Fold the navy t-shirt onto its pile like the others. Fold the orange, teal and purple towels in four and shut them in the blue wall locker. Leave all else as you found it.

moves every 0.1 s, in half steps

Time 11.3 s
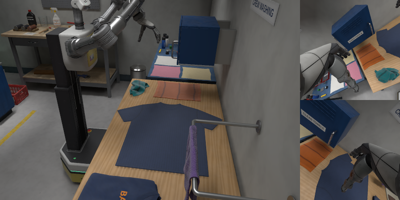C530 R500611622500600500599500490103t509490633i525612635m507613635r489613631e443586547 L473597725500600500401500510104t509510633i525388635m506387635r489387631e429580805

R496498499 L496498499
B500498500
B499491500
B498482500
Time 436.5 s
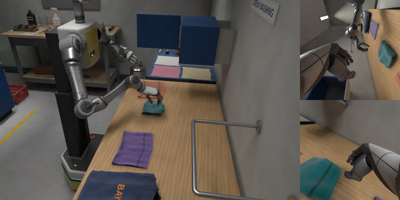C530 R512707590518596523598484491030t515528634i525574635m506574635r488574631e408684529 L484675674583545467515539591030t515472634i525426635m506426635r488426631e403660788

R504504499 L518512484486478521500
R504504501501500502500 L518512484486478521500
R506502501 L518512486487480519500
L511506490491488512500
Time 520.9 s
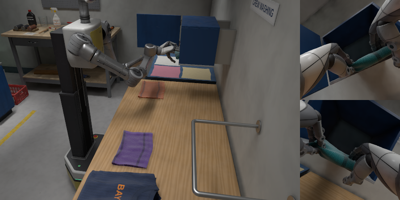C530 R557658672571570507570429493073t512508634i525596635m506600635r489594631e475662590 L557655702591536478463593498004t517462635i526443637m508440637r489444632e427705717

R505508495500492490500i500496500m500499500 L505500497497500489500t505463483
R506508493500492492500m500498500 L505502497497500489500t505463483
R505506495502490492500m500497500 L507502498499500489500t505463483
R507504496502490492500m500496500 L507502498499502489500t505463483
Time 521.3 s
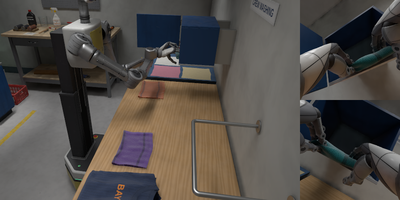C530 R558660672575565512566425497071t512508634i525594635m506597635r489594631e474663585 L557655702593528478470595496004t517461635i526443637m507440637r489444632e427705714

R510504494502492490500 L507504498499502489500t505464483
R505504497500496490500m501496501 Lt505464483
R502504499500498490500i500499501 L504502499499500498500t505464483
R500502498502500492500m501497500e502498499 Lt505464483
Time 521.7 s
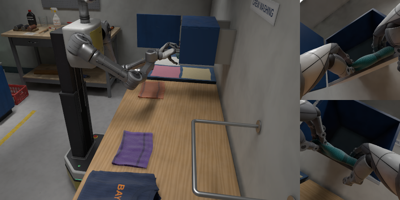C530 R560660672579559514560420498070t512508634i525594636m507595636r489594631e474663583 L558655702594524477474597495004t517461634i526443637m507440637r489444632e427705714

R500502498502502492500 Lt505464483
R502504499502502492500m500497500 Lt505464483
R502504500500500492500m499497500 Lt505464483
Lt505464483
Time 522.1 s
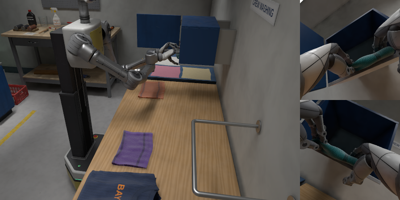C530 R560661672583555514555417498069t512508634i525593636m507594636r489594631e474663583 L558655702594524477474597495004t517461634i526443637m507440637r489444632e427705714

R499500498500500498500 Lt505464483
Ri500500499m500497499 Lt505464483
Lt505464483
R500498498r500498500 Lt505464483
R499488498t501504500i500497500m500495500r500495500 Lt505464483
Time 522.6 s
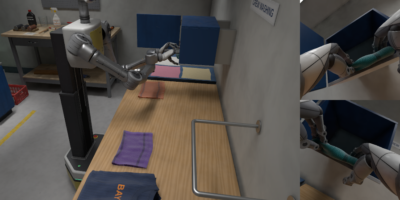C530 R560661672583554514555416497069t512508634i525594635m506593635r489594631e474663583 L558655702594524477474597495004t517461634i526443637m507440637r489444632e427705714

R497478497i500494500r500495500 Lt505464483
R495478497t501504500i500494500m500495500r500495500 Lt505464483
R490482498t501504500i500495500m500495500r500495500 Lt505464483
R490492500t501504500i500495500m500495500r500495500 Lt505464483
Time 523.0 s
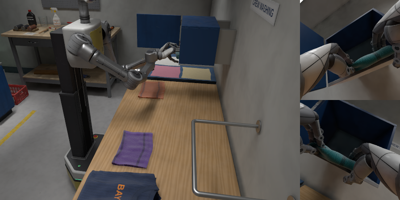C530 R559657671583554514555417497058t512513634i525587635m506588635r489587631e474663583 L558655702594524477474597495004t517461634i526443637m507440637r489444632e427705714

R492502500t501504500i500495500m500495500r500495500 Lt505464483
R494508500t501504500i500495500m500495500r500495500 Lt505464483
R496508499t501504500i500496500m500495500r500495500 Lt505464483
R496504499t501504500i500496500m500495500r500495500 L500502498t505464483
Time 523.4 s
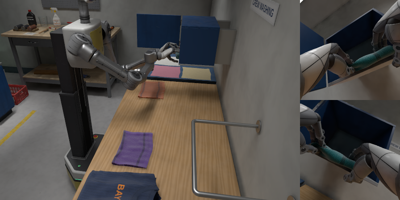C530 R558658672583554514555417497047t513518634i525581635m506582635r489581631e473664583 L558655702594524477474597495004t517461634i526443637m507440637r489444632e427705714

R492500500t501504500i500496500m500495500r500495500 L499500498t505464483
R490496500t501504500i500496500m500495500r500495500 L496500499t505464483
R488494499t501504500i500496500m500495500r500495500 L494500499t505464483
R488494499t501504500i500496500m500494500r500495500 L494500499t505464483
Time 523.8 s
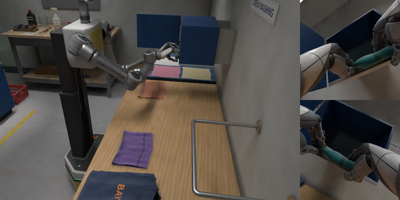C530 R557658672583554514555417497039t514523634i525577635m506578636r489575631e473664583 L558655702594524477474597495004t517461634i526443637m507440637r489443632e426705714

R490494500t501504500i500495500m500494499r500495500 L492498498t505464483
R492494498t501504500i500495500m500494499r500495500e504494499 L492498498t505464483
R492494498t501504500i500495500m500494499r500495500 L492498498t505464483
R494492499t501504500i500495500m500494500r500495500 L492498498t505464483
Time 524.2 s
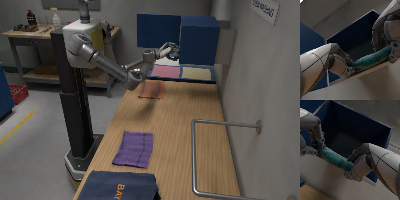C530 R556657672583554514555416497029t515527634i525572635m507573635r489569631e473664582 L556655702594524477474596495004t517461635i526443637m507440637r489444632e425705714

R496492499t501504500i500495500m500495500r500495500 L492496498t505464483
R498492500t501504500i500494500m500494500r500495500 Lt505464483
R499494498t501504500i500494500m500494499r500495500 Lt505464483
R499494498t501504500i500494500m500494499r500495500 Lt505464483
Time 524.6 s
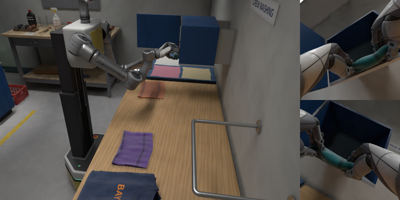C530 R555656672583554514555417497019t515531634i525566636m507568636r489563632e474663582 L556655702594524477474596495004t517461635i526443637m507440637r489444632e425706714

R499494498t501504500i500494499m500493499r500494500 Lt505464483
R496494499t501504500i500493499r500494500 Lt505464483
R496494499t501505500i500493499m500494499r500494500 Lt505464483
R496494499t501505500m500493499r500494499 Lt505464483
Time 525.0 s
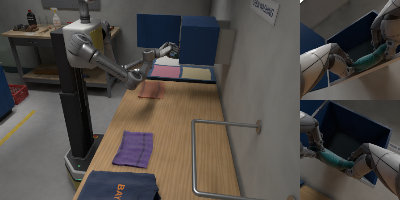C530 R555655672583554514555417497012t516534635i526561636m507563636r489557632e474663583 L556655702594524477474596495004t517461635i526443637m507440637r489444632e425706714

Rt501506500i499493500m500493499r500495499 Lt505464483
Rt500502499i499493499m500493499 Lt505464483
R497498497i499492498m499497498r500498500 Lt505464483
Rt502518495i498490496m499493497 Lt505464483
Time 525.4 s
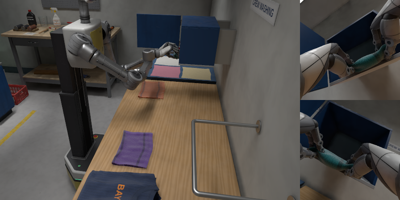C530 R555654672583554514555417497010t515530635i525555636m507560637r489552631e474663583 L556655702594524477474596495004t517461635i526443637m507440637r489444632e425706714

Rt504533489i496487494m499490495 Lt505464483
Rt506543483i495482491m499487494 Lt505464483
Rt505540483 Lt505464483
Rt505539483i496480490 Lt505464483
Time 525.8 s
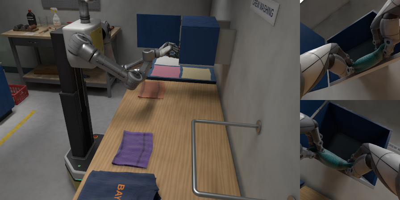C530 R555654672583554514555416497005t516537635i525557637m506560636r489552632e474663582 L556655702594524477474596495004t517461635i526443637m507440637r489444632e425706714

Rt505537483 Lt505464483
Rt505537483 Lt505464483
R496496499500502502500t505537483 L498494500t505464483
R496490501501502504500t505537483 L500488500501500502500t505464483
R495480503500504506500t505537483 L503478503502500507500t505464483
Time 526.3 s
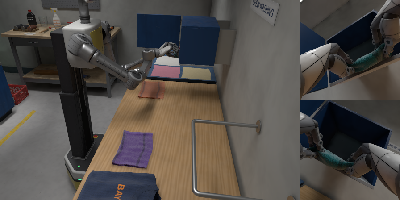C530 R555654672582555514556417497005t516537635i526557636m506560637r489552632e474663583 L556654702594525477473596496004t517461635i526443637m507440637r489444632e425705715

R495472503500504508500t505537483 L505470505502500509500t505464483
R493464504500506510500t505537483 L504462507502500509500t505464483
R490460506499506512500t505537483e515478524 L503458505502502509500t505464483
R489456503499506514500t505537483e516474525 L501456504503502511500t505463483
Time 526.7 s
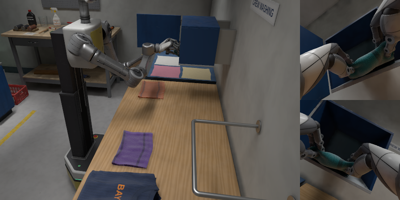C530 R554647673578561510562422495005t516537635i526557636m506560637r489552632e476660588 L557647704592532477467594497004t516462635i526443636m507440637r489444632e431703720

R489456501499506514500t505537483e514476526 L500456502503500511500t505463483
R490456500501506513500t505537483e510478525 L498456500503500511500t505463483
R490456500501506511500t505537483e511476523 L494454499501500511500t505463483
R488456499500504510500t505537483i494478490 L492456500503500511500t505463483
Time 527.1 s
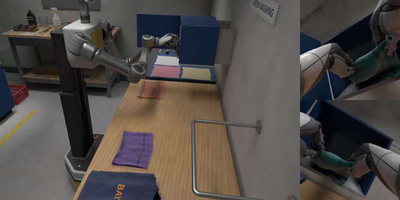C530 R552639674572569507569428492005t516537635i526557636m506560636r489552631e478655593 L557639704588540477458591499004t516462635i526444636m507441637r489445631e439700726

R488456499499504512500t505537483 L489456501503500511500t505463483
R488458499501504513500t505537483 L487456501503500511500t505463483
R487458501501504511500t505537483 L485456500503500511500t505462483
R488460499500504510500t505537483e517460513 L486460499501500511500t505462483
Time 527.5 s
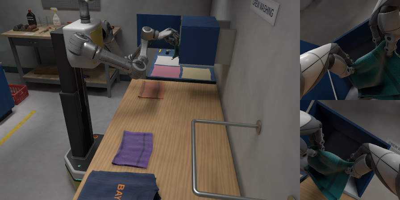C530 R550630674566575505575435490004t516537635i526556636m506560636r489552631e480651598 L555630705585548477451587501004t516462635i526444636m507441637r489445631e447695733

R488464497500504508500t505537483m500487494e522450501 L486466499502500509500t505462483
R490474498500504506500t505538483e516464502 L488474499502500507500t505462483
R494484499t505538483 L492482500t505462482
R496492499500500502500t505538483 Lt505462482
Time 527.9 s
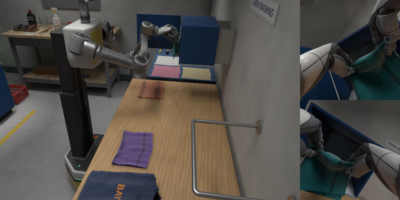C530 R549625674562578504578438488004t516537635i526556636m507560636r489552631e484643599 L553625705582553478446584502004t516463635i526444636m507441636r489445631e452691737

R497496497t505538483m499486493 L497496497t505462482
Rt505538483 Lt505462482
Rt505538483 Lt505462483
Rt505538483i493478490 Lt505462483
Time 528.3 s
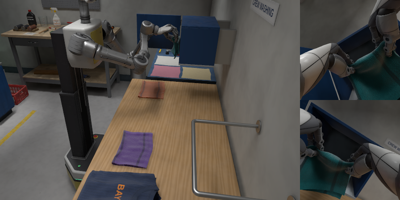C530 R549625674562578504578439488004t516537635i526556636m507559636r489552631e484643599 L553625705582553478446584502004t516463635i526444636m507441636r489445631e452691737

Rt505538483 Lt505462482
Rt505538483i493478490 Lt505462482
Rt505539483 Lt505462482
Rt505539483 Lt505462482
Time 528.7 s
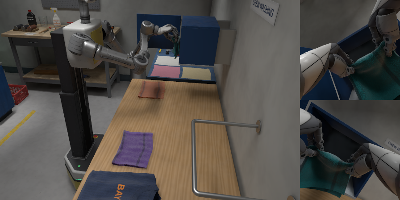C530 R549625674562578504578439488004t516537635i527556636m507559636r489552631e484643599 L553625705582553478446584502004t516463635i526444636m507441636r489445631e452691737

Rt505539483 Lt505462482
Rt505539482 Lt505462482
Rt505539482 Lt505462482
Rt505539482 Lt505462482
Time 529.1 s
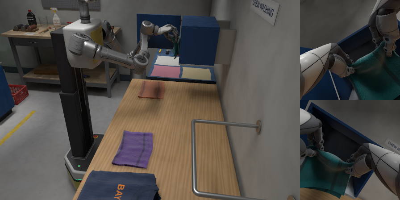C530 R549625674562578504578439488004t516537635i526556636m507559637r489552632e484643599 L553625705582553478446584502004t516462635i526444636m507441636r489445631e452691737

Rt505539482 Lt505462482
Rt505539482 Lt505462482
Rt505539482 Lt505462482
Rt505539482 Lt505462482
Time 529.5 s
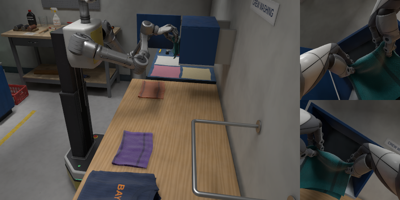C530 R549625674562578504578439488004t516537635i526556636m507559637r489552632e484643599 L553625705582553478446584502004t516462635i526444636m507441636r489445631e452691737

Rt505539482 Lt505462482
Rt505539482 Lt505462482
Rt505539482 Lt505462482
Rt505539482 Lt505462482
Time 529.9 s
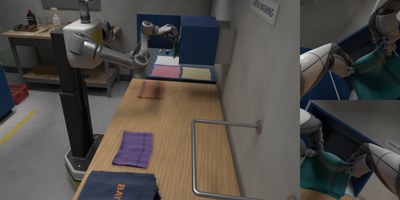C530 R549625674562578504578439488004t516537635i526556636m507559637r489552632e484643599 L553625705582553478446584502004t516462635i526444636m507441636r489445631e452691737

Rt505539482 Lt505462482
Rt505539482 Lt505462482
Rt505539482 Lt505462482
Rt505539482 Lt505462482
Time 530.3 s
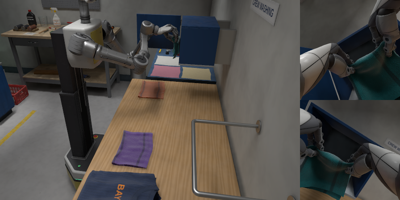C530 R549625674562578504578439488004t516537635i526556636m507559637r489552632e484643599 L553625705582553478446584502004t516462635i526444636m507441636r489445631e452691737

Rt505539482 Lt505462482
Rt505539482 Lt505462482
Rt505539482 Lt505462482
Rt505539482 Lt505462482
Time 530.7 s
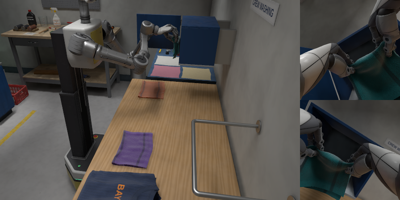C530 R549625674562578504578439488004t516537635i526556636m507559637r489552632e484643599 L553625705582553478446584502004t516462635i526444636m507441636r489445631e452691737

Rt505539482 Lt505462482
Rt505539482 Lt505462482
Rt505539482 Lt505462482
Rt505539482 Lt505462482
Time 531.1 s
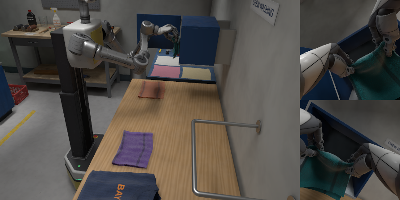C530 R549625674562578504578439488004t516537635i526556636m507559637r489552632e484643599 L553625705582553478446584502004t516462635i526444636m507441636r489445631e452691737

Rt505539482 Lt505462482
Rt505539482 Lt505462482
Rt505539482 Lt505462482
R494496499t505539482 L494496499t505462482
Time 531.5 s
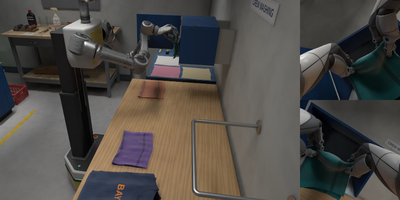C530 R549625674562578504578439488004t516537635i526556636m507559637r489552632e484643599 L553625705582553478446584502004t516462635i526444636m507441636r489445631e452691737

R490498498t505539482 L490496500t505462482
R482498498500500498500t505539482 L484498498500500498500t505462482
R474500498499500496500t505539482 L476502498499500496500t505462482
R468504498499500496500t505539482 L469506500499498496500t505462482
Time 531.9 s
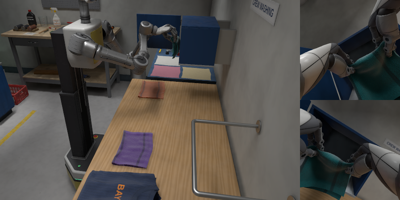C530 R546625674563577504577437488004t516537635i526556636m507560637r489552632e483644599 L551625705583551478448585501004t516462635i526444636m507441636r489445631e449692737

R465508499500500494500t505539482 L465508501500498494500t505462482
R465514501500500494500t505539482 L465514499500500494500t505462482
R467520500t505539482 L469520500499500496500t505462482
R471524501499500498500t505539482m499485493e493516496 L473526501t505462482
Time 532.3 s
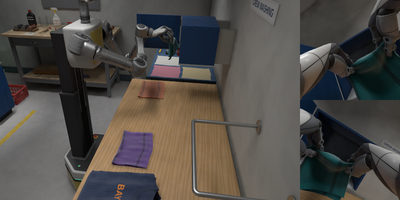C530 R539629675566575503575435488004t516537635i527556636m507560637r489552632e481649598 L544629706585548478451587500004t516462635i526444636m507441637r489445631e441697735

R477530500t505539482e493516494 L477530500500500498500t505462482
R486534499t505539482e491520494 L485534500t505462482
R494534499t505539482e491518494 L494534499t505462482
R503532497501500502500t505539482 L502532499501500502500t505462482
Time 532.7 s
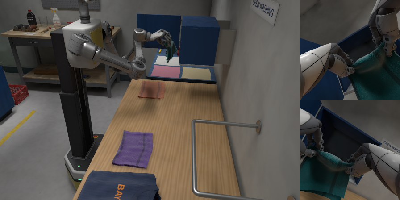C530 R536636675567574503574434488004t516537635i527556636m507559637r489552632e480652597 L541636706585547478452587500004t516462635i526444636m507441637r489445631e431700733

R507530496501500504500t505539482 L509530498501500504500t505462482
R509524496t505539482 L511524497501500504500t505462482
R509514496500500502500t505539482 L509514496t505462482
R505506495t505539482 L505506497t505462482
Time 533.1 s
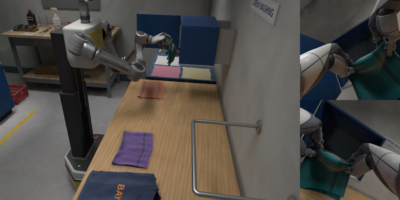C530 R539641675565576503575436488004t516537635i527556636m507559637r489552632e478655596 L543641706584550478449586501004t516462635i526444636m507441636r489445631e430701732

R499500498500498502500t505539482 Lt505462482
Rt505539482 Lt505462482
Rt505539482 Lt505462482
R497498497t505539482 Lt505462482
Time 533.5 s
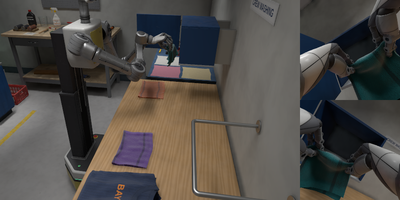C530 R539642675564576503576436488004t516537635i526556636m507559637r489552632e478655596 L544642706584550478449586501004t516462635i526444636m507441636r489445631e430701732

Rt505539482 Lt505462482
Rt505539482 Lt505462482
Rt505539482 Lt505462482
Rt505539482 Lt505462482
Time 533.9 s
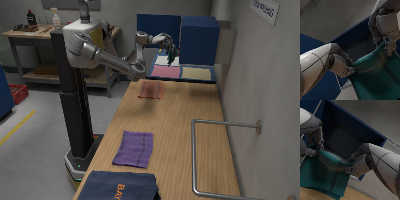C530 R539642675564576503576436488004t516537635i527556636m507559637r489552632e478655596 L544642706584550478449586501004t516462635i526444636m507441636r489445631e430701732

Rt505539482 Lt505462482
Rt505539482 Lt505462482
Rt505539482 Lt505462482
R500498498t505539482 L500498498t505462482
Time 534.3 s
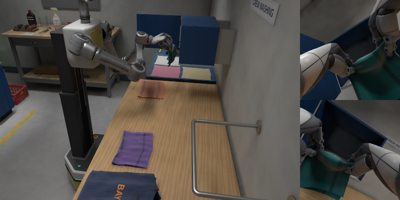C530 R539642675564576503576436488004t516537635i527556636m507559637r489552632e478655596 L544642706584550478449586501004t516462635i526444636m507441636r489445631e430701732

R505498497t505539482 L505498497t505462482
R514498495501500502500t505539482 L513498497501500502500t505462482
R522498493t505539482 L524500496501500504500t505462482
R533500494501502504500t505539482e509486498 L534500494501500504500t505462482
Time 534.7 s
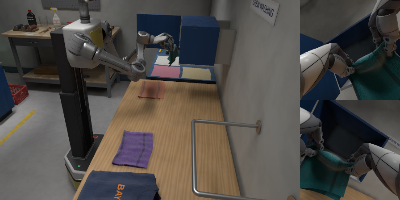C530 R542642675563577503577437488004t516537635i526556636m507559637r489552632e479654596 L547642706583551478448585501004t516462635i526444636m507441636r489445631e433700732

R541500494500502506500t505539482 L541500494501500504500t505462482
R543500494500500506500t505539482 L543502494500500506500t505462482
R543500494501500504500t505539482 L543500494502498507500t505462482
R541500492501502504500t505539482 L541500494502498507500t505462483
